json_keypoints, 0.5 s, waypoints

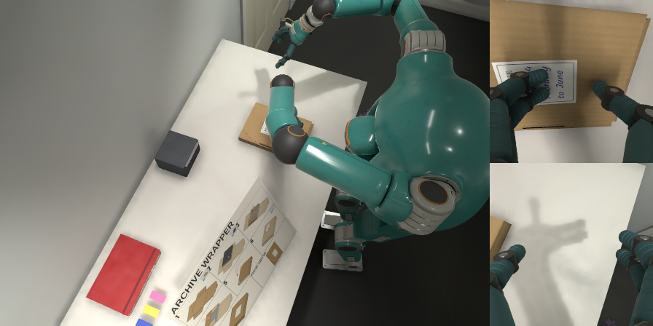R 432 -401 137, 55 9 -83, 17 -99 0, 105, tips 0 -62 145, 12 60 147, -12 60 147. L 367 -133 48, -11 2 -99, -97 22 11, 49, tips 0 33 145, 12 -34 145, -12 -33 145. Base. Camera 367 592 1239, 9 -43 -90, -99 -17 -2
{"right": {"points": [365.5, -412.2, 236.7, 421.4, -339.3, 137.3, 442.3, -462.7, 137.4], "thumb": [0.0, -61.9, 145.4], "index": [11.5, 60.5, 146.9], "middle": [-11.5, 60.2, 147.0]}, "left": {"points": [380.5, -134.9, 167.4, 333.4, -124.8, 52.2, 400.4, -140.3, 44.2], "thumb": [0.0, 32.9, 145.2], "index": [11.5, -33.6, 145.4], "middle": [-11.5, -33.3, 145.4]}, "base": [0.0, 0.0, 0.000]}

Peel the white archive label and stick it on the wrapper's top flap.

{"right": {"points": [366.8, -412.5, 236.6, 422.4, -339.4, 137.0, 443.6, -463.3, 137.2], "thumb": [0.0, -62.2, 145.4], "index": [11.5, 61.0, 146.8], "middle": [-11.5, 60.6, 146.9]}, "left": {"points": [381.4, -134.3, 161.9, 323.4, -121.4, 48.2, 411.4, -141.7, 37.4], "thumb": [0.0, 36.7, 145.8], "index": [11.5, -50.6, 147.8], "middle": [-11.5, -51.0, 147.7]}, "base": [0.1, 0.0, 0.000]}
